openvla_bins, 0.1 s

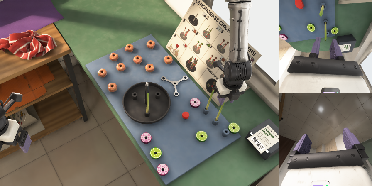R -372 142 891, 0 55 84, 99 11 -7, 94. L 328 19 1190, 0 55 84, 98 -17 12, 30. Base. Camera 1219, 0 -55 -84

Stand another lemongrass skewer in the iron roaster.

128 128 128 128 128 128 255 128 134 137 128 128 128 83 128 128 128
